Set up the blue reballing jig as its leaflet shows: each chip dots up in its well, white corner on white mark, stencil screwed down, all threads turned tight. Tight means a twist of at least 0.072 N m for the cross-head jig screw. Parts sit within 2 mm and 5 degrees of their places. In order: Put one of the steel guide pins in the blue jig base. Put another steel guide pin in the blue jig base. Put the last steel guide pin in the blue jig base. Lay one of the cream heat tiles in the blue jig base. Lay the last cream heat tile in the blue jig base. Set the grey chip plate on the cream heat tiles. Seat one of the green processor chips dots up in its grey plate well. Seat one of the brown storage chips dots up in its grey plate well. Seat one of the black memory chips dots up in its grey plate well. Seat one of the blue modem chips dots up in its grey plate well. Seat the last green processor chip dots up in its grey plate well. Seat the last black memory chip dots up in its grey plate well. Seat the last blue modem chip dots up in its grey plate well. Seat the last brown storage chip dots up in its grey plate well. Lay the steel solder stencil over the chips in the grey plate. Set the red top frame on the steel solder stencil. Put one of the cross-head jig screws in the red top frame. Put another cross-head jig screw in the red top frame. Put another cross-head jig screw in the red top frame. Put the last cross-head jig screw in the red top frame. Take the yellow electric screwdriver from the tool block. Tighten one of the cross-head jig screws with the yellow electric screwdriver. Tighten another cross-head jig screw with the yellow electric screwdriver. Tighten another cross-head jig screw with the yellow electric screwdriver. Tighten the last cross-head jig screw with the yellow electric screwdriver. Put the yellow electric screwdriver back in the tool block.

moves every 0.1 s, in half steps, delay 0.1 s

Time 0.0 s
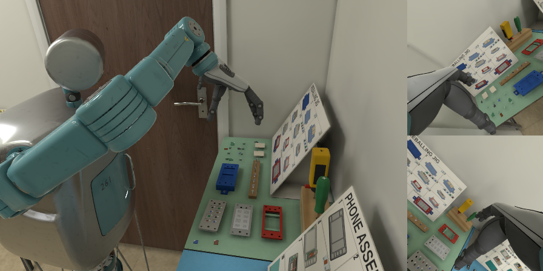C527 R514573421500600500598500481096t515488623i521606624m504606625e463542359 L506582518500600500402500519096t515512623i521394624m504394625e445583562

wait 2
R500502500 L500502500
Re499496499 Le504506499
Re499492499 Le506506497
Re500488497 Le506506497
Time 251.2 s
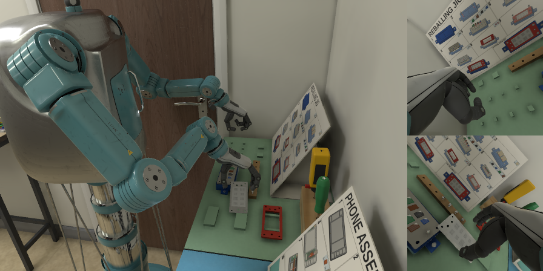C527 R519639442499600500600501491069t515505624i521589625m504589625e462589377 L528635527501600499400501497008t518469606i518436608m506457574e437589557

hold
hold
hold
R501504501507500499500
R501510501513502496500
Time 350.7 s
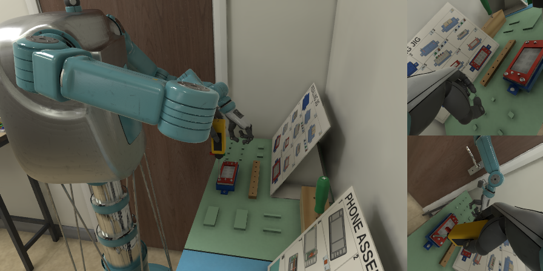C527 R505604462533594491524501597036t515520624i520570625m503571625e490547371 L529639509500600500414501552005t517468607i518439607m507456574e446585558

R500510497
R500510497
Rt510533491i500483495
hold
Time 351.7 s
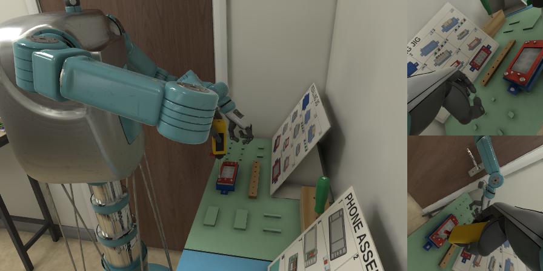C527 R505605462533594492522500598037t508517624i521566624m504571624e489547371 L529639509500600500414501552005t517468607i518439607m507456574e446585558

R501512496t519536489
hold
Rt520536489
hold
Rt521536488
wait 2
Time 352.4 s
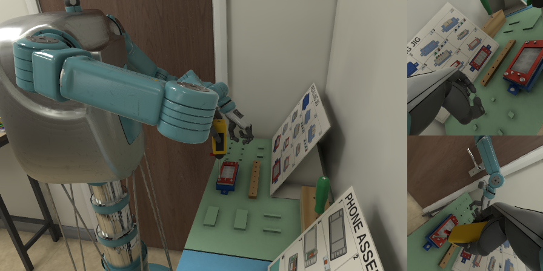C527 R505604462533594492522500598037t510518624i521567624m504571624e489547371 L529639509500600500414501552005t517468607i518439607m507456574e446585558

R500506494497504500500
R500500494497500500500
R500496497497494503500e504484499
R500494497499490501500e503482497
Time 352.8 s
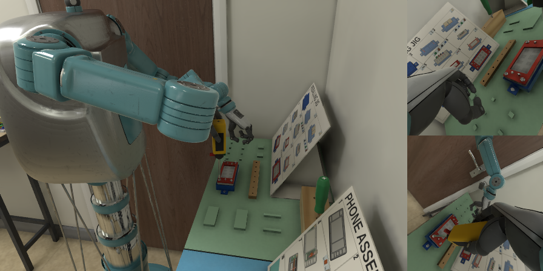C527 R505604462534594493518501598037t512518624i522568625m504572625e489546370 L529639509500600499414501552005t517468607i518439607m507456574e446585558

R500492497499490501500t517534489
R499490499500490500500
R499488499499492499500t515532490i498484495m499490497
R497488500499494499500
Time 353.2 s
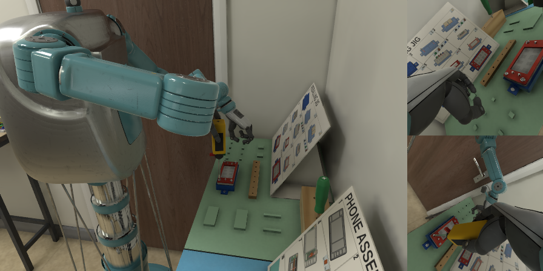C527 R505604462534594496507501600037t517519625i522570625m504572625e490543369 L529639509500600500414501552005t517468607i518439607m507456574e446585558

R499486501500498500500t512530491
R499484501500500500500t511529491i499484495m500491497
Rt510528491
Rt498527492m501491497
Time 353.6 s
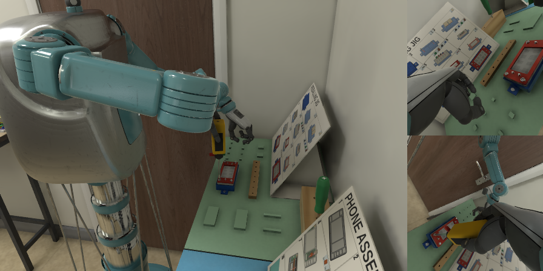C527 R505603462534594497503502600037t520520625i521571625m503572625e490541368 L529639509500600500414500552005t517468607i518439607m507456574e446585558

hold
hold
hold
R497484500500498500500
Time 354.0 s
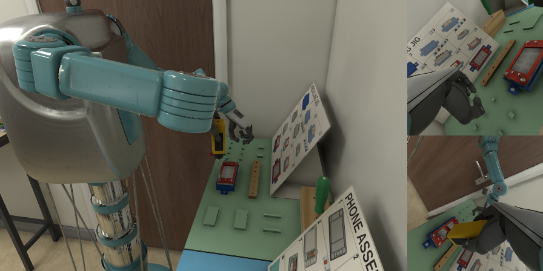C527 R505603462534594497504502600037t517520625i521571625m504572625e490541369 L529639509500600500414500552005t517468607i518439607m507456574e446585558

R497484500500494500500
R496488499500494500500
Rt501530491i500480494m501489497
Rt501531490
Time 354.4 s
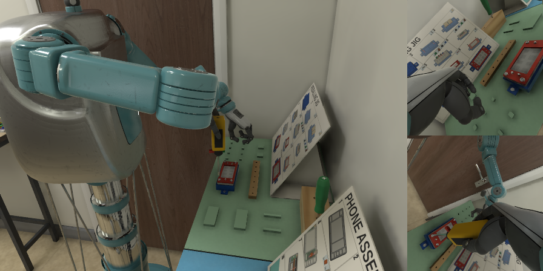C527 R505601462534594499500501600036t517520624i521571625m503572625e490540368 L529639509500600500414501552005t517468607i518439607m507456574e446585558

hold
hold
hold
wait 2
R499500499
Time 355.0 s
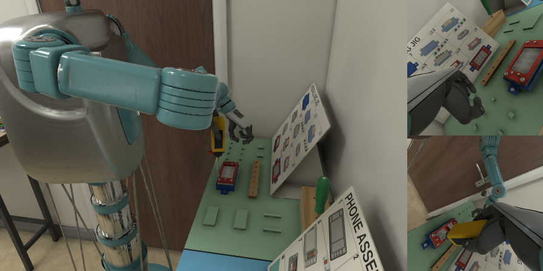C527 R505602462534594499500502600036t517520624i522571625m504572625e490540368 L529639509500600500414501552005t517468607i518439607m507456574e446585558

hold
hold
hold
R503494517500504500500
R507488538500510500500
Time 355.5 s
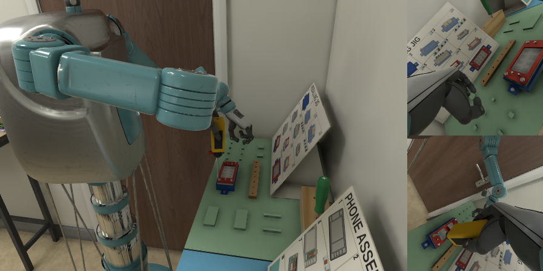C527 R505602462534594499500502600036t517520624i522571625m504572625e490540368 L529639509500600500414501552005t517468607i518439607m507456574e446585558

R513488564500516500500e520504571
R519492583500520500500e522506592
R522494595500524500500t503531490m500488496e516512603
R520496593500524500500e508516603
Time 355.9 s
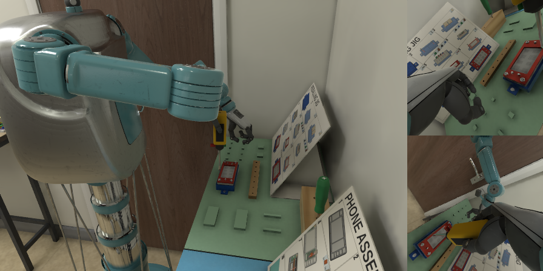C527 R508600474533594495510502599036t517520624i522571625m504572625e493541381 L529639509500600500414500552005t517468607i518439607m507456574e446585558

R515500573501518499500e502510581
R509506548501512499500
R506504523
hold
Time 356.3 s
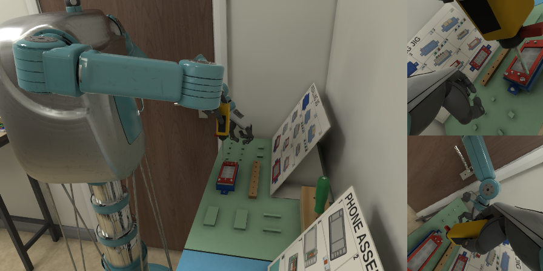C527 R511601489532594490524502597036t518520624i522571625m504572625e495544398 L529639509500600500414501552005t517468607i518439607m507456574e446585558

R500498500
hold
hold
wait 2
R500496500
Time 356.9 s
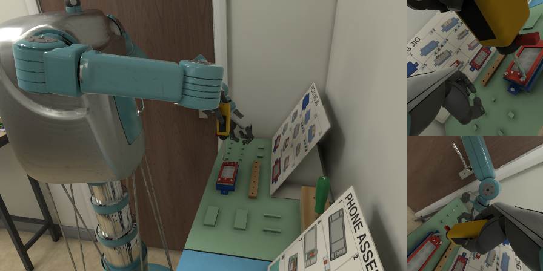C527 R511601490532594490524502597036t518520624i522571625m504572625e494544399 L529639509500600500414501552005t517468607i518439607m507456574e446585558

hold
hold
hold
R501502499500502497500
R503504500500502494500
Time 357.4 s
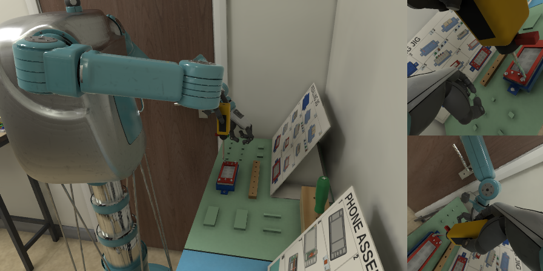C527 R512601490532594490525501597036t518520624i522571625m504572625e494544399 L529639509500600500414501552005t517468607i518439607m507456574e446585558

hold
R500500500
R499502499t500531490i498479494
R499504499
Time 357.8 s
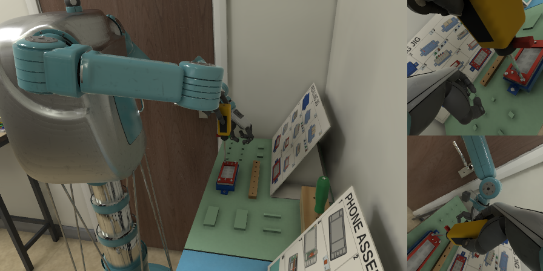C527 R512602490535593490525501597036t518520624i522571625m504572625e494545399 L529639509500600500414501552005t517468607i518439607m507456574e446585558

R500506500
R500506500
R500508500
R500512500
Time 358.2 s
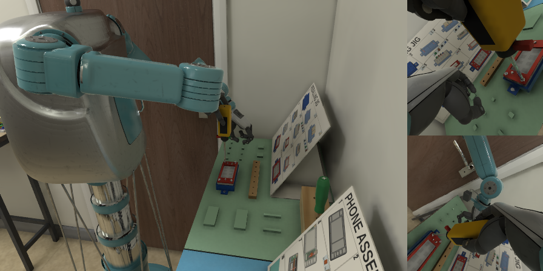C527 R512603490535593490525501597036t517520624i521571625m503572625e494545399 L529639509500600500414501552005t517468607i518439607m507456574e446585558

R499514499
R500516497
hold
hold
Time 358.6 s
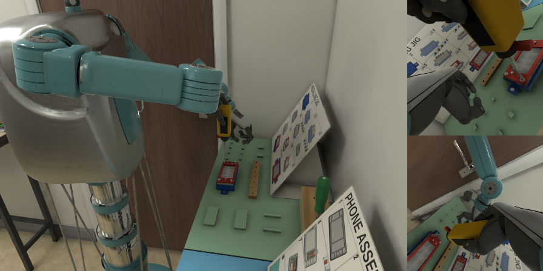C527 R512603490535593491525500597036t515520624i521570625m503572625e494546400 L529639509500600500414501552005t517468607i518439607m507456574e446585558

Rt505532490i500480494
hold
hold
hold
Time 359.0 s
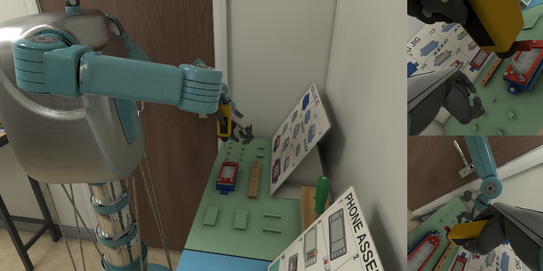C527 R512603490535593491525500597036t515520624i521570625m503572625e494546399 L529639509500600500414501552005t517468607i518439607m507456574e446585558

hold
hold
hold
hold
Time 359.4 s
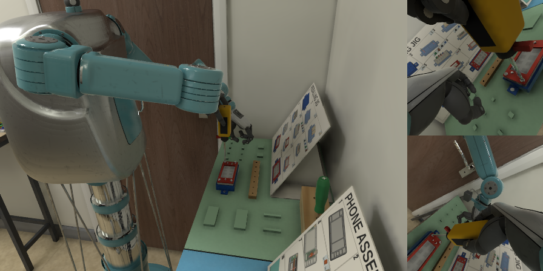C527 R512603490535593491525500597036t515520624i521570625m503572625e494546399 L529639509500600500414501552005t517468607i518439607m507456574e446585558

hold
hold
hold
hold
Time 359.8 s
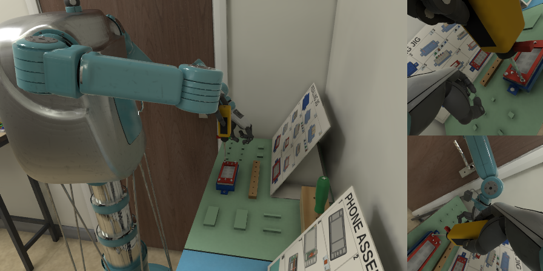C527 R512604490535593491525500597036t516520624i521570625m503571625e494546399 L529639509500600500414501552005t517468607i518439607m507456574e446585558

Rt505532490
hold
hold
hold
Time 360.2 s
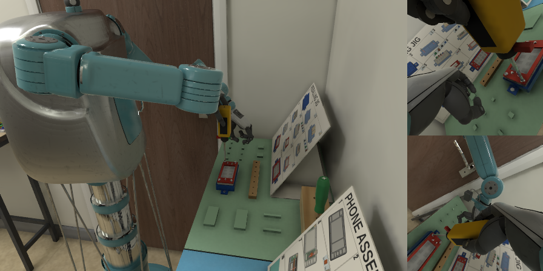C527 R512604490535593491525500597036t516520624i521570625m503571625e494546399 L529639509500600500414501552005t517468607i518439607m507456574e446585558

hold
hold
hold
hold
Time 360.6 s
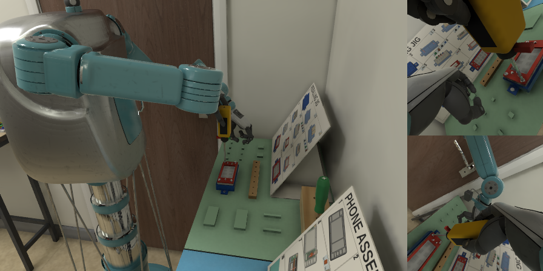C527 R512604490535593491525500597036t517520624i521570625m503571625e494546399 L529639509500600500414501552005t517468607i518439607m507456574e446585558

hold
R500512497
hold
hold
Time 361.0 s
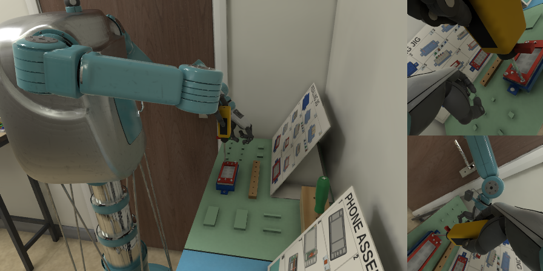C527 R512604490535593491525500597036t516520624i521570625m503571625e494546399 L529639509500600500414501552005t517468607i518439607m507456574e446585558

hold
hold
hold
hold
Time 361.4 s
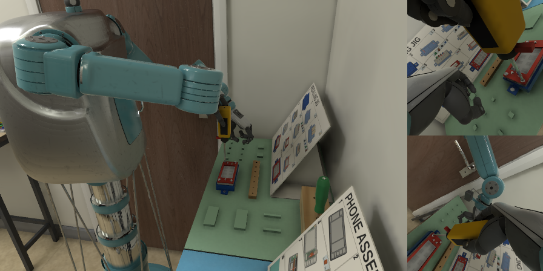C527 R512604490535593491525500597036t515519624i522570625m504572625e494546399 L529639509500600500414501552005t517468607i518439607m507456574e446585558

Rt508532490i498481494
R503510497
R503510497497504500500t512534490i498484495
hold
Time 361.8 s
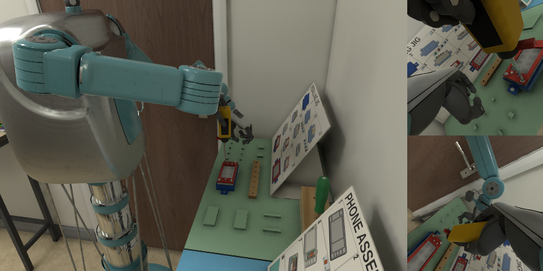C527 R511604490535593492523500597037t510517624i521567624m504571624e494547399 L529639509500600500414501552005t517468607i518439607m507456574e446585558

hold
R504510496t515535489
hold
Rt516535489
hold
Rt517536489m500490498
hold
R503512497t518536489i499485496
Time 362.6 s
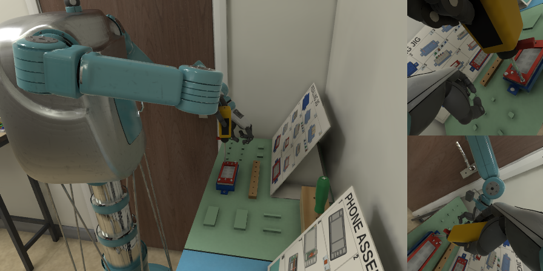C527 R512604490536593492523500597037t511518624i521567624m504571624e494547399 L529639509500600500414501552005t517468607i518439607m507456574e446585558

hold
hold
Rt519536488
hold
R501514496
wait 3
